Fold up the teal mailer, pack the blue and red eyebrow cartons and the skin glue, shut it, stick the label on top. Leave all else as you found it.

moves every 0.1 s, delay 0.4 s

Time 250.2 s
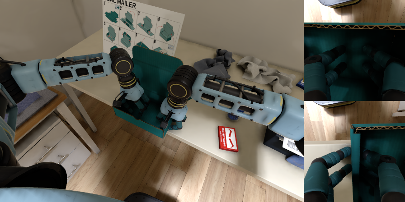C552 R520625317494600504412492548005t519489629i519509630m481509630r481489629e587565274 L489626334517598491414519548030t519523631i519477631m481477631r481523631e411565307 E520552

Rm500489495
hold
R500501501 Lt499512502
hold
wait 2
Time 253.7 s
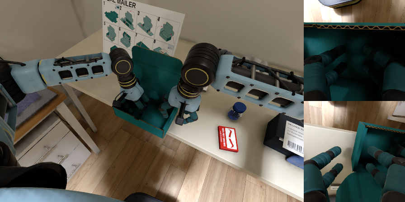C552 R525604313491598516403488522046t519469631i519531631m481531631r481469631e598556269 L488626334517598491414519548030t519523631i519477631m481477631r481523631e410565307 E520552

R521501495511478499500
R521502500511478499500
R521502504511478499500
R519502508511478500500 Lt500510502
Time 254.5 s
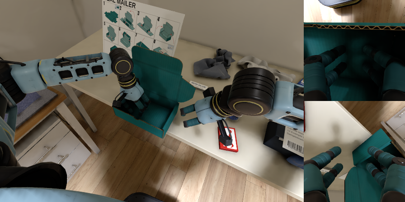C552 R538603309478591534406489467046t519469631i519531631m481531631r481469631e616558251 L488626334517598491414519548030t519523631i519477631m481477631r481523631e410565307 E520552

R512503519512478500500
R512503519512478500500
R511502520512478500500
R512502520512478500500 Lt499509502
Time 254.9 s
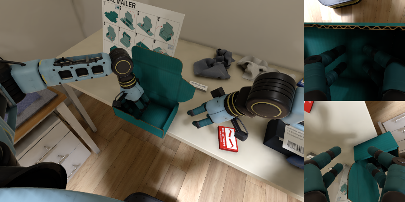C552 R544604314468586540418495443046t519469631i519531631m481531631r481469631e620560244 L488626334517598491414519548030t519523631i519477631m481477631r481523631e410565307 E520552

R511502520512479500500
R511503520510483500500
R511503521507488499500e498502504
R511502527e494500512
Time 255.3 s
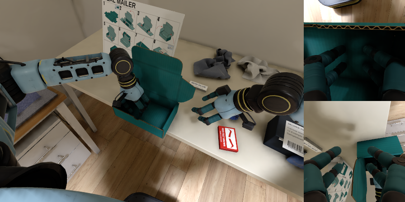C552 R547604320457580541435504424046t519469631i519531631m481531631r481469631e622562241 L488626334517598491414519548030t519523631i519477631m481477631r481523631e410565307 E520552

R509501534e489500521
R496500536501499500500e485501526
R482500530 Lt500509503
R475500516
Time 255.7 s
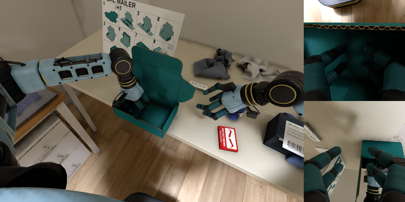C552 R551605327449576540451513414046t519469631i519531631m481531631r481469631e621563242 L488626334517598491414519548030t519523631i519477631m481477631r481523631e410565307 E520552

R476501501
R479501487
R481500479
R479500476
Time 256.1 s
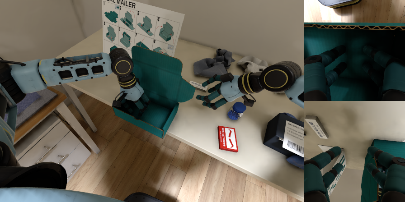C552 R550605337448576540453514413046t519469631i519531631m481531631r481469631e616563250 L488627334516598491414519548029t519523631i519477631m481477631r481523631e410565307 E520552

R475500478
R471501484
R470500490499500500500t500504500i500496500m500496500r500505499
R471500498t500512500i500489500m500489500r500512499
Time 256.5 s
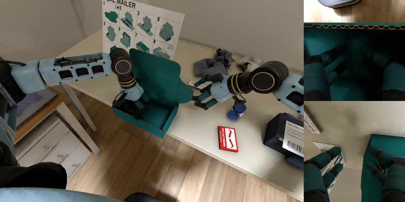C552 R543605333449575541452514413046t519469631i519531631m481530631r481469631e616563249 L488626334516598490414519548029t519523631i519477631m481477631r481523631e410565307 E520552

R473500503t500512500i500489500m500489500r500512500
R476501508t500512500i500489500m500491501r500511500e487499517 Lt499509502
R479501512t500505500i500491500m500497500r500504500e487497517
R484501513t500504500i500496500m500497500r500499500
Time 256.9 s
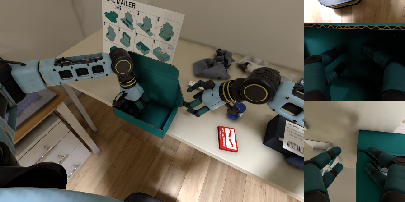C552 R534605328449576541452514413042t519472631i519529631m481525630r481471631e615564251 L488626334516598490414519548029t519523631i519477631m481477631r481523631e410565307 E520552

R488501512t499500500m500499500r500501500
R492501510t500505498i500494498m500492498r500509497
R496501508
R497501506t500505499i500494498m500493498r500509498 Lt500509502
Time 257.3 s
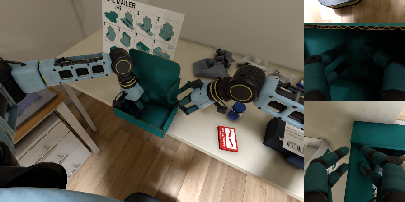C552 R527605330448576540452514413016t519484631i519517631m481516631r481481631e610563257 L488626334516598491414519548030t519523631i519477631m481477631r481523631e410565307 E520552

R498502505t500503499i500495498m500492497r500508497
Rt500503499i500496498m500492497r500508497
R499502503t500496502i500504502m500502501r500500501
Ri500506503r500499502
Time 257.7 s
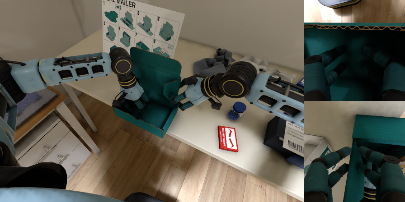C552 R525605333448576540452514413007t519489629i519512629m481513630r481484630e609563259 L488626334516598491414519548030t519523631i519477631m481477631r481523631e410565307 E520552

Rt500490502i500511503m500509502r500493503
R501501499t500489501i500512502m500513501r500489502
R504500495m500512500r500491500
R510500489i500505500m500509500r500496499
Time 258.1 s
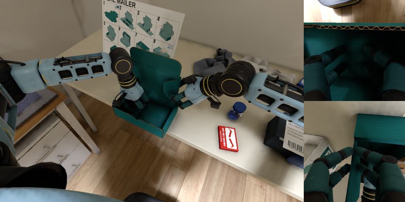C552 R525605334448576540452514413005t518489630i519510629m481513630r481486630e608563259 L488626334516598491414519548030t519523631i519477631m481477631r481523631e410565307 E520552

R517500483
R527500477m500502500
R535500473m500500499
R529500479m500496500
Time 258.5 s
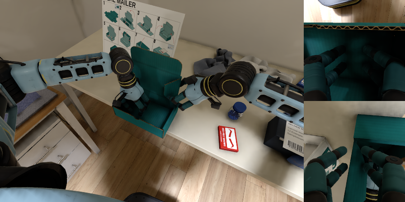C552 R526605332449576541452514413028t518478632i519522631m481526631r481477632e610563257 L488626334516598491414519548029t519523631i519477631m481477631r481523631e410565307 E520552

R516501488m500495500
hold
hold
Lr500510503
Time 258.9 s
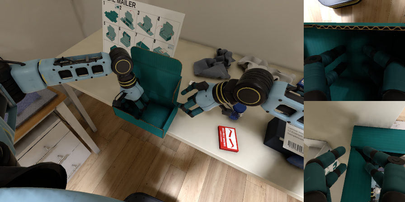C552 R535605324449575541452514413030t518477632i519523631m481528631r481477631e618563247 L488626334517598491414519548029t519523631i519477631m481477631r481523631e410565307 E520552

hold
hold
hold
R500501501
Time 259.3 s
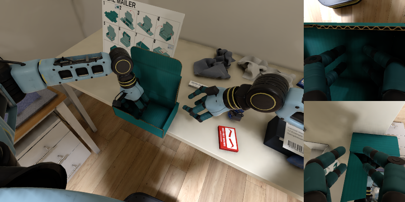C552 R538605322448576541452514413030t518477632i519523631m481524631r481477631e619563246 L488626334517598491414519548030t519523631i519477631m481477631r481523631e410565307 E520552

R501501501
hold
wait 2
R491500511500499500500t500497500i500503500m500503500r500497500
R483500520500498500500 Lr500510502
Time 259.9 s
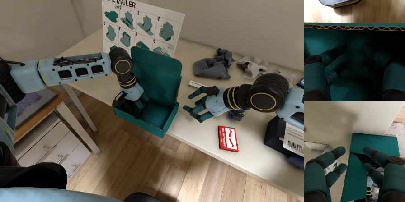C552 R538605322448576540452514413030t518477632i519523631m481523631r481477631e619563245 L488626334517598491414519548030t519523631i519477631m481477631r481523631e410565307 E520552

R475500524m500502500
R474500521t500508500i500494500m500493500r500506500
R475500516t500513500i500488500m500487500r500512500e483498522
R478500514t500512500i500488500m500487500r500512500
R483500513t500507499i500495500m500494499r500505500
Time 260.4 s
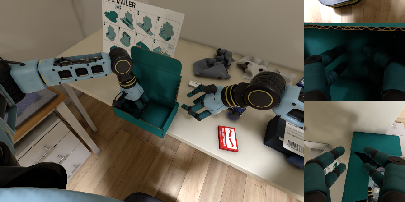C552 R535605326448576540454514412035t518474632i519525631m481526631r481475631e615563251 L488626334517598491414519548030t519523631i519477631m481477631r481523631e410565307 E520552

R488500511t500502499i500498500m500496499r500502499
R492501509t500505497i500493497m500491496r500508496
R496501507t500510495i500485493m500483493r500517493
R497501506t500516492i500476487m500475487r500525487
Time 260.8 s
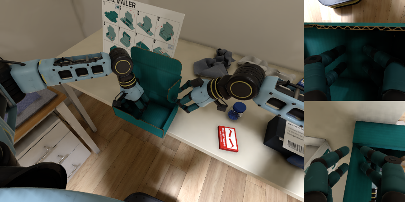C552 R527605331448576539454514412012t518487632i519515631m481516632r481483632e610563258 L488626334517598491414519548030t519523631i519477631m481477631r481523631e410565307 E520552

R498501504t500517490i500474483m500469481r500530482
R499501503t500510495i500484491m500481489r500519490
R499500503t500503499i500494497m500490495r500510496
R499501503t500496502i500504501m500499500r500500501
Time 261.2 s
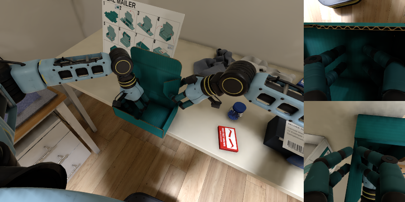C552 R525605334448576539454514412000t518494628i519506628m481510629r481489629e608563259 L488626334517598491414519548029t519523631i519477631m481477631r481523631e410565307 E520552

Rt500494502i500507502m500502501r500497501
R499501502
Rt500500499i500499500m500497499r500503499
R500501500t500498500i500501500m500500499r500500499
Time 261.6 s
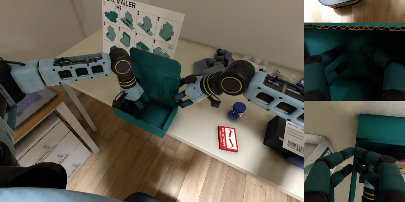C552 R525605335448575540454514412000t518494628i519506628m481508629r481491628e608564260 L488626334517598491414519548030t519523631i519477631m481477631r481523631e410565307 E520552

R500501499t500492502i500508502m500507501r500494501
R502501497t500487502i500513502m500512501r500489501
R505500494i500512502m500511502r500490502
R511500489i500507501m500509501
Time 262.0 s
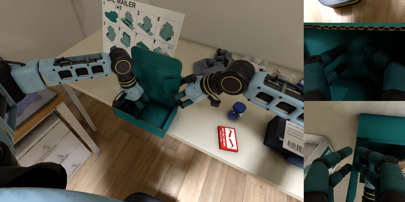C552 R525605335448575540454514412004t518490629i519510629m481511630r481489629e608564260 L488626334517598491414519548029t519523631i519477631m481477631r481523631e410565307 E520552

R517500484m500506501
R528501478i500501500r500499500
R534500475m500499500 Lt499509502
R528501480
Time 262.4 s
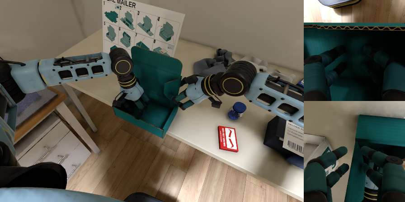C552 R527605333448575540454514412028t518478631i519522631m481522631r481479631e610564257 L488626334517598491414519548029t519523631i519477631m481477631r481523631e410565307 E520552

hold
R504501497
Rm500499500
hold
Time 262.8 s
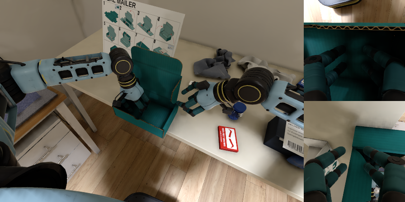C552 R536605326448575540453514413030t518477631i519523631m481525631r481477631e618563247 L488626334517598491414519548029t519523631i519477631m481477631r481523631e410565307 E520552

hold
R496499493
R493497486
R491496479499502500500e505492493
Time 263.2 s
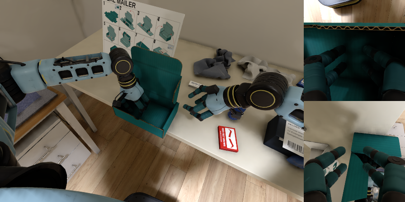C552 R538605324448575540454514412030t518477631i519523631m481524631r481477631e618563246 L488626334517598491414519548030t519523631i519477631m481477631r481523631e410565307 E520552

R491495478497504500500e505493493 Lt500508502
R491495477493510501500e504493495
R490495477490515501500 L498511499
R490495477488519501500 L498502497
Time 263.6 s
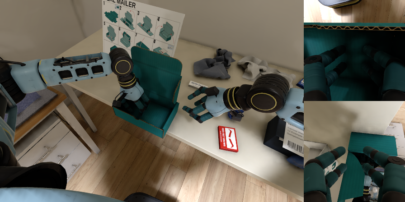C552 R537604320448575540453514413030t518477631i519523631m481523631r481477631e619563245 L488626334517598491414519548030t519523631i519477631m481477631r481523631e410565307 E520552

R488495478488520501500 L499492495
R485495481488520502500 L498482494
R481494483488520502500 L497473494r500506502
R478495488488521502500 L495469494t500495499r500495499
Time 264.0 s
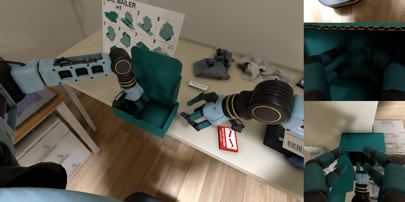C552 R534603311453579540440505420030t518477631i519523631m481523631r481477631e620560243 L488626334517598491414519548030t519524631i519477631m481477631r481524631e410565307 E520552

R476497495488521502500 L493469495499499500500t500493498r500492498
R475498503488521502500 L491471497497495499500r500492498
R475499508488521502500 L488472499494489498500t500497499
R476499510488520502500 L484474501492484497500
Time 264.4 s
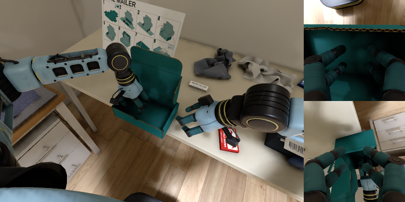C552 R529601305461583539423494436030t518477631i519523631m481523631r481477631e618559248 L488619331518598490415521548036t518530633i519477631m481477631r481531633e408563305 E520552

R476499510488520502500 L481476502490481497500t500505500i500493500m500493500r500505499
R477499510488521502500 L478480506489480497500t500507500i500492500m500492500r500507500
R476500511488521502500 L477484510489480496500i500493500m500493500
R477500511488521502500 L475490514489479496500t500503500
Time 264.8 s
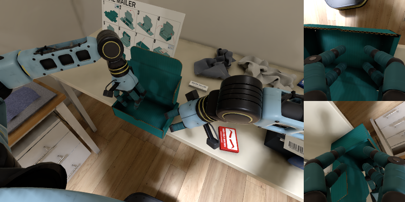C552 R521600307469588535410484459030t518477631i519523631m481523631r481477631e608558259 L484609331521597487411524538030t518524631i519477631m481477631r481524631e405559302 E520552

R477500511489520502500 L475494515489479496500r500502500
R478501511489520502500e468497518 L474497516490479497500
R479503512489521502500e469497516 L474498517490480497500
R481507512489521502500 L474498517490480497500
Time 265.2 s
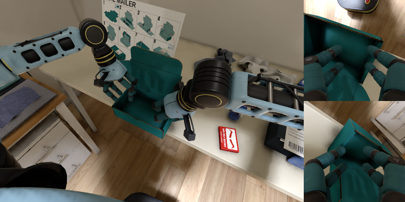C552 R513601311475592529404478485030t518477631i519523631m481523631r481477631e598558268 L476603334529594481406532512044t518530631i519470631m481470631r481530631e400557298 E520552

R484512513489521502500 L474498517490479497500
R489516512489521502500 L475498517490479497500
R494520511489520502500 L475499517490479497500
R498522510490518502500 L477499519490479496500
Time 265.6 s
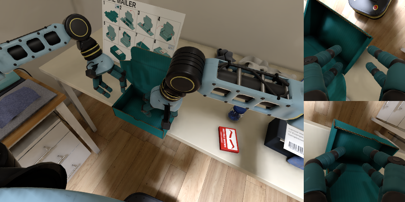C552 R506602315479595521404476512030t518477631i519523631m481523631r481477631e587557274 L468602340538590478408535485045t518531631i519469631m481469631r481531631e397557294 E520552

R501523509492514502500 L479499521490479496500
R502523509495509501500 L486500524490479496500
R503523508 L494501526490479497500
R503524508 L503502527490479497500e513504516
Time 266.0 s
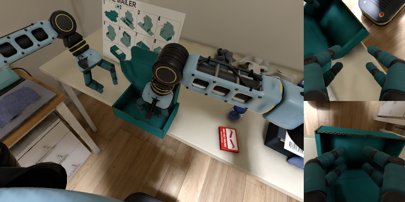C552 R503608319481597512410478537030t518477631i519523631m481523631r481477631e580560276 L459602346547585477416536459045t518531631i519469631m481469631r481531631e395556292 E520552

R504524508 L509503527490479497500e514503516
R503524508 L513503527490479497500
R503523508 L514503526491480497500
R502519505 L515503526492483497500
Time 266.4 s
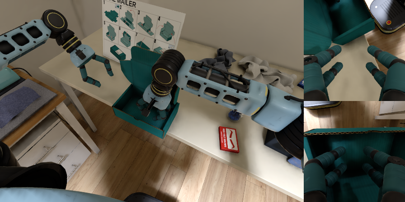C552 R503616322482598509413479545030t518477631i519523631m481523631r481477631e578564276 L456602355557580480431532435045t518531631i519469631m481469631r481531631e397558294 E520552

R501516502 L515502526495488498500
R500514500 L516502526497493499500
R501514499 L515502525
R501512498 L511502517
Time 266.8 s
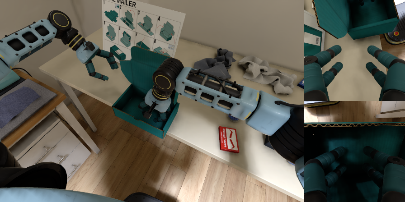C552 R504624325482598509413479545030t518477631i519523631m481523631r481477631e576568275 L460603364564575484449526418045t518531631i519469631m481469631r481531631e402559300 E520552

Rr500498501
Rt500497502r500496502 L502501503
Rt500496503r500495502
Rt500495503r500494503
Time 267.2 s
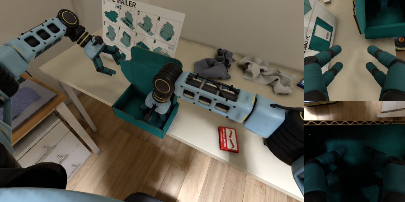C552 R504627326482598510413479545028t518480630i519523631m481523631r481480630e576569276 L465604373565574485454523414045t518531631i519469631m481469631r481531631e410561307 E520552

Rt500494503r500493503
Rt500493503r500492503
Rr500492503
Rt500493503r500491503 L500500501
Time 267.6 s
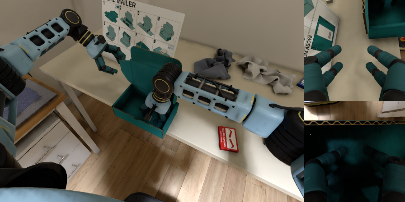C552 R504627326482598509413480545027t518480630i519523631m481523631r481481630e575569276 L465604374565574486454524414045t518531631i519469631m481469631r481531631e411561308 E520552

Rt500492503
Rr500491503
Rt500492503r500490503 L500500500
Rt500492503
Rt500491503r500490502
Rr500489502
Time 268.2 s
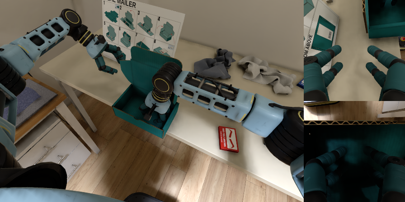C552 R504626326482598509413480545028t518479631i519523631m481523631r481479631e575569276 L465604375565574486454524414045t518531631i519469631m481469631r481531631e412561308 E520552

L507500506
Rt501491502r500489502 L518500518500502500500
Rt501490502r500489502 L529500518
Rr500488502 L536500507
L531500491
L518499482
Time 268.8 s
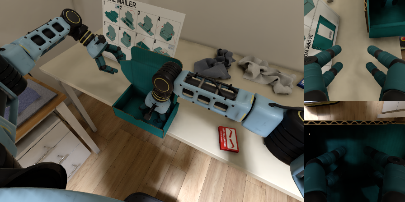C552 R504626327482598509413480545029t518478631i519523631m481523631r481478631e575569276 L467604377565574486454524414045t518531631i519469631m481469631r481531631e415561310 E520552

Rr500488502 L504499478e476498487
Rt501490502 L494500475
Rr500488502 L491500471
Rr500488502 L492500467t500501500
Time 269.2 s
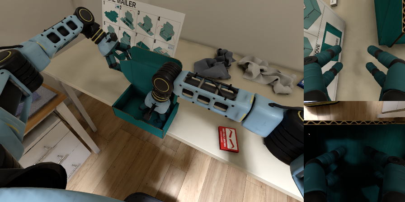C552 R504626326482598509413480545029t518478631i519523631m481523631r481478631e575569276 L477604376565575485453524415045t518531631i519469631m481469631r481531631e418562312 E520552

L497499467
L504499469
Rt501490503 L510500473t500489500i500512500m500512500r500488500
Rr500487503 L515500477t500489500
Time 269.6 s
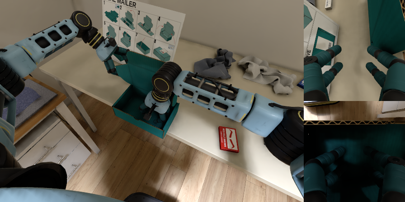C552 R504626326482598509413480545030t519477631i519523631m481523631r481477631e575569276 L475604367565575485453524415044t518530631i519469631m481469631r481531631e408561305 E520552

L518500482t501489501i500512500m500512500r500487500
L521500487t501493501i500509500m500509500r500490500
L519501492t501492497i500514495m500514495r500486495
L517501495t501484492i500526488m500525488r500474488
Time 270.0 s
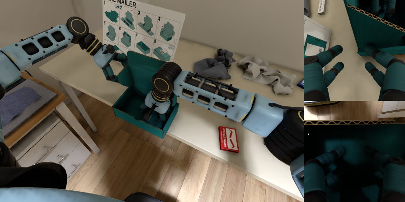C552 R504626326482598509413480545030t519477631i519523631m481523631r481477631e575569276 L477604358565575485453524415027t518520631i519477631m481477631r481523632e403560300 E520552

L513501498t500486493i500523489m500521490r500479489
L510500500t500487495i500520491m500515493r500485493
L507500500t500489496m500515493r500485492
L506500500t500488495i500517492m500516491r500484491
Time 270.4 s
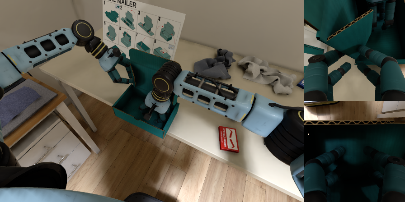C552 R504626326482598509413480545030t519477631i519523631m481523631r481477631e575569276 L483605355565575485453524415007t518511629i519488629m481493627r481506627e403561301 E520552

Rr500489502 L505501500t500487494i500520490m500518490r500482490
Rt501492502 L505501501t500486494i500521489m500519489r500481489
Lt500485493i500522488m500520488r500480488
Rr500490502 L505502501t500485492i500523487m500521487r500478487
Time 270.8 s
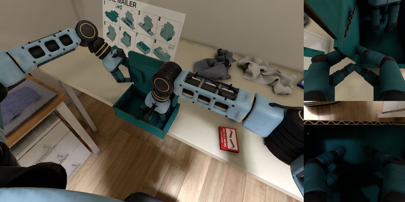C552 R504626326483598509413480545031t519476632i519523631m481523631r481476631e576569276 L485605355565574485453524415000t518508628i519492628m481495627r481505627e404561302 E520552

Li500524486m500522486r500478486
Rt501493502 Li500523487m500521488r500479487
Rr500491502 L503502499t500493497i500512494m500511494r500489494
L502501499t500500501i500501500m500500499r500500499
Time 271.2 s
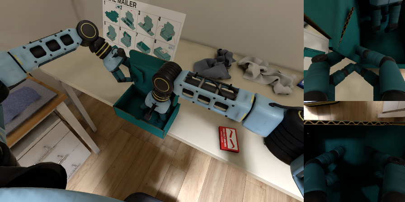C552 R504626326483598509413481545031t519476632i519523631m481523631r481476631e576569276 L485605356565574485453524415000t518508628i519492628m481495627r481505628e405562302 E520552

L499501499t500502500i500498500m500498500r500502500
Rt500493501 L496501499t500504500i500496500m500496500r500504500
Rr500491502 L488500502t500511500i500490500m500490501r500510501
L480500504t500513502i500488501m500488502r500512502
L470500509t500513502i500488501m500489502r500511502
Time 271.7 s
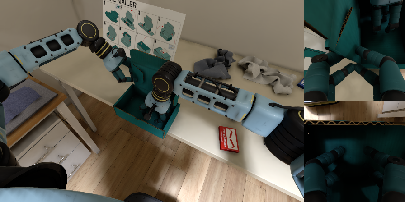C552 R504626326483598509413481545031t519476632i519523631m481523631r481476631e576569276 L485605356565574485453524415002t518508629i519490629m481494628r481507628e405562302 E520552

L460500514t500507502i500495501m500492502r500508502
R501511499r500491502 L460498513t500512501i500489501m500485502r500515502
R501509499 L469496505t500521500i500479501m500475501r500525501
R506508502 L479495496501501501500m500477501r500522501
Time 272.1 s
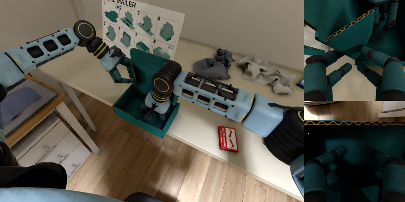C552 R504626326483598509413480545030t519477631i519523631m481523631r481477631e575569276 L480605356565574485453524415025t518521630i519479630m481484629r481516629e402561301 E520552

R516508506 L486495490501502501500m500485500r500515500
R527508511 L488494488503506503500i500494500
R534508514t500493502 L489494488505512505500
R537508515e518499495 L490493489508518507500e498492499
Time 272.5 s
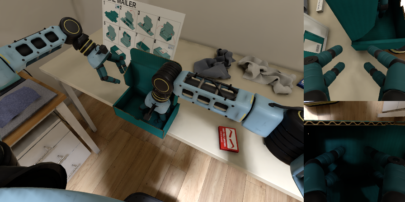C552 R504626326483598509413480545031t519476631i519523631m481523631r481476631e575569276 L468604359565574485453524415060t518539631i519463631m481464631r481536632e400560298 E520552

R537508515 L489493489509520508500
R537508516 L489493489510521508500
R536508516 L490493488510521509500
R529506512 L491492488510521509500
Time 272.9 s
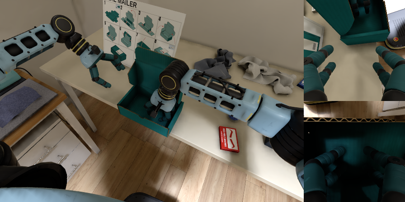C552 R512626330482598509413480545030t519477631i519523631m481523631r481477631e581569275 L464602355561577483445526421075t518546631i519455631m481455631r481546632e398558296 E520552

R518502507 L492491487510521509500
R508488501t499492502r500489503 L492491487509521509500
R502468498t499492502 L492491486509521509500
R495451490t499485500i500512500m500512500r500482500 L493489485510521508500
